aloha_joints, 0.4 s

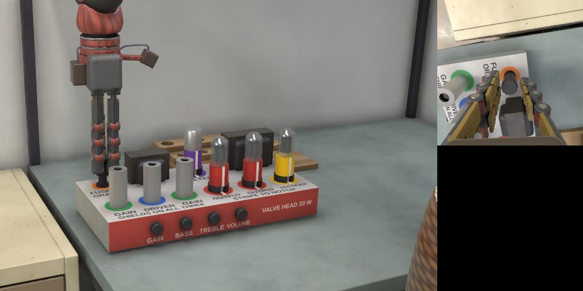R joints -28 44 21 64 1 51 -56, 674 338 107, -1 0 -100, 99 -12 -1, 31. Torso joints 294. Base. Camera -405 690 505, 84 -44 -32, -46 -89 3
[-0.480, 0.770, 0.375, 1.116, 0.010, 0.884, -0.976, 0.24, 0.294, 0.000, 0.000, 0.000]

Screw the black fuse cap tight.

[-0.481, 0.768, 0.379, 1.114, 0.010, 0.880, -1.914, 0.24, 0.294, 0.000, 0.000, 0.000]
